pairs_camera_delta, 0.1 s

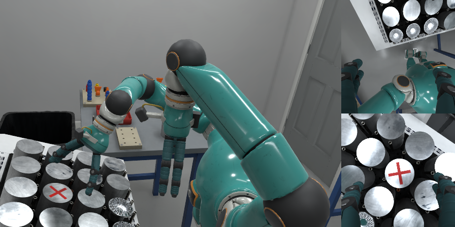R -271 165 864, -55 83 1, -76 -51 41, 126, tips 0 -75 146, 12 74 147, -12 74 147. L 0 112 665, -12 89 43, 5 -43 90, 126, tips 0 75 145, 12 -74 147, -12 -74 147. Base. Camera 1630, 12 -89 -43

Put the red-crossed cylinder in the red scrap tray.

R: position x=+1 y=-1 z=+1 rotation rx=-0.1 ry=+0.0 rz=+0.1 thumb thumb_x=+0 thumb_y=+0 thumb_z=+0 index index_x=+0 index_y=+0 index_z=+0 middle middle_x=+0 middle_y=+0 middle_z=+0 | L: position x=+2 y=-2 z=+2 rotation rx=-0.1 ry=+0.0 rz=+0.1 | base forward=+8 left=+7 turn_left=+0.0
